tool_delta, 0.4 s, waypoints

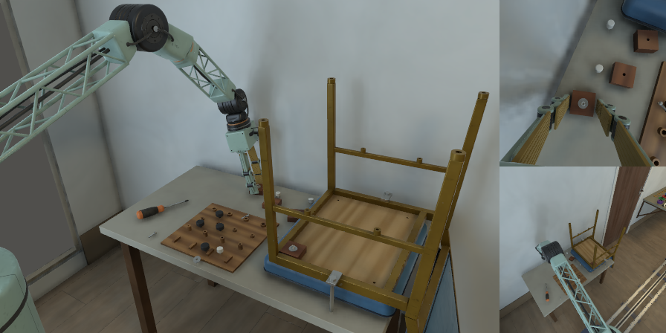R -17 768 1403, 21 98 -7, -32 0 -95, 67. Base. Camera 803, -2 44 90, 100 6 0

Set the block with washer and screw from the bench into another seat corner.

R500500500500500500481 B500500500
